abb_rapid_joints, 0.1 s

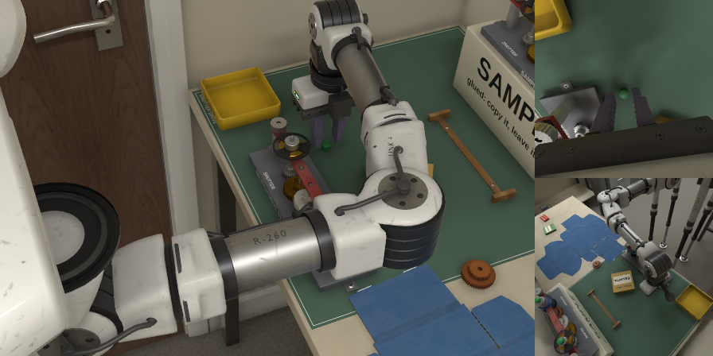R joints 12 92 -91 93 92 -90 -9, 697 305 28, 1 0 -100, 100 -2 1, 26. Torso joints 579. Base. Camera 246 -487 908, 27 62 -74, 92 -39 1
MoveAbsJ [12.4,92.2,-90.5,92.5,91.7,-89.6,-8.6], vmax, fine, tool0;
g_MoveTo 25.8;
Set_torso [578.9];
Set_base [0.0,0.0,0.0];

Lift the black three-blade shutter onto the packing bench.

MoveAbsJ [12.7,95.8,-87.1,92.9,95.5,-92.8,-8.3], vmax, fine, tool0;
g_MoveTo 37.8;
Set_torso [576.4];
Set_base [-0.1,0.0,0.0];
